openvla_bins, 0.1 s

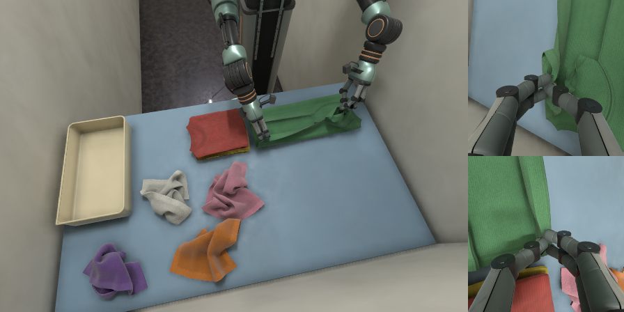R 106 -73 789, 40 72 56, 12 57 -82, 0, tips 0 -5 146, 12 5 147, -12 6 147. L 390 -176 772, -20 82 54, -28 -58 77, 0, tips 0 6 146, 12 -1 147, -12 -5 146. Base. Camera 760, 0 -40 -92

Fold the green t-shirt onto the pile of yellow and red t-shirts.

127 126 130 123 130 128 0 128 128 128 128 128 128 128 128 128 126 123 135 122 127 128 0 128 128 128 128 128 128 128 128 128 128 128 128
